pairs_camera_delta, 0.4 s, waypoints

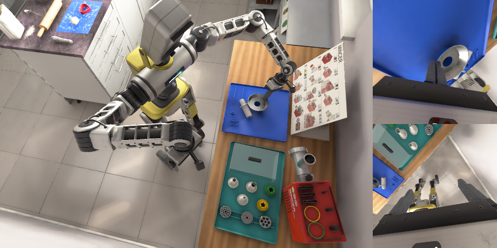R 4 114 850, 9 42 90, -68 69 -25, 110. L 439 -147 1332, -32 61 72, -78 26 -56, 2. Base. Camera 2076, -9 -42 -90

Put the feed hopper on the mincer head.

R: position x=+1 y=+0 z=+0 | L: position x=-1 y=-7 z=-20 grip=-2 | base forward=+0 left=+0 turn_left=+0.0
